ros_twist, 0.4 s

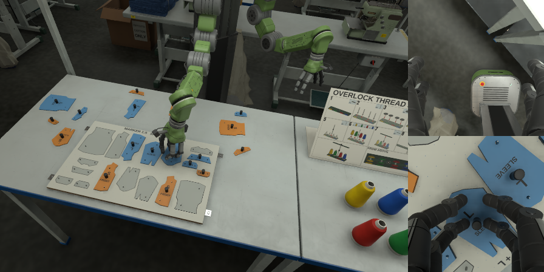R 449 -605 37, 0 -26 -97, -100 0 0, 18, tips 18 -18 147, 18 16 147, -18 18 146, -18 -17 146. L 467 194 85, 18 0 -98, 0 -100 0, 126, tips 18 74 147, 18 -74 147, -18 -74 147, -18 74 147. Base. Camera 1004 -854 826, -53 40 -75, 55 84 6

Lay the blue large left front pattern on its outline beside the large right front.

right_twist: {linear: {x: 0.000, y: 0.000, z: 0.007}, angular: {x: 0.00, y: 0.00, z: 0.00}}
right_gripper: {position: 0.023}
right_thumb: {thumb_x: 0.000, thumb_y: 0.000, thumb_z: 0.000}
right_index: {index_x: 0.000, index_y: 0.000, index_z: 0.000}
right_middle: {middle_x: 0.000, middle_y: 0.003, middle_z: 0.000}
right_ring: {ring_x: 0.000, ring_y: 0.003, ring_z: 0.001}
left_twist: {linear: {x: 0.000, y: 0.000, z: 0.000}, angular: {x: 0.00, y: 0.00, z: 0.00}}
left_gripper: {position: 0.126}
left_thumb: {thumb_x: 0.000, thumb_y: 0.000, thumb_z: 0.000}
left_index: {index_x: 0.000, index_y: 0.000, index_z: 0.000}
left_middle: {middle_x: 0.000, middle_y: 0.000, middle_z: 0.000}
left_ring: {ring_x: 0.000, ring_y: 0.000, ring_z: 0.000}
cmd_vel: {linear: {x: 0.000, y: 0.000}, angular: {z: 0.000}}
